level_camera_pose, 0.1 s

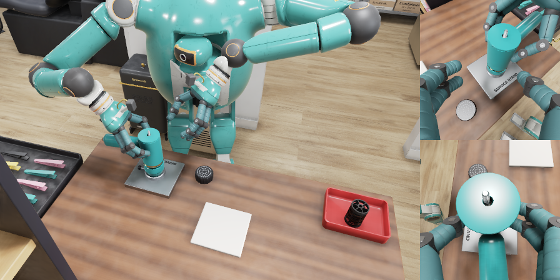R -167 630 647, 64 76 -14, -21 0 -98, 49, tips 0 -34 145, 12 33 146, -12 30 146. L -76 576 670, -61 69 -39, -54 -1 84, 71, tips 0 44 146, 12 -44 147, -12 -44 147. Base. Camera 763, 1 69 73, 100 -1 0
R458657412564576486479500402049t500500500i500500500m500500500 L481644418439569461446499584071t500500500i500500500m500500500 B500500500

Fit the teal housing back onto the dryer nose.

R458658412564576486479500402034t500525492i500479494m500483495 L481644418439569461446499584072
